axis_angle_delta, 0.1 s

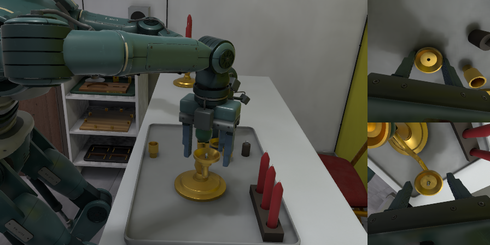R 479 -328 164, 1 0 -100, 89 -46 0, 74. L 568 1 19, 0 0 -100, 18 -98 0, 54. Base. Camera 372 -948 519, 8 91 -41, 100 -7 4

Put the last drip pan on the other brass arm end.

right position: 0.1 0.0 0.9; rotation: 0.00 -0.01 1.00 0.5
left position: 0.0 0.0 0.0; gripper: 4.8
base: 0.0 0.0 0.0
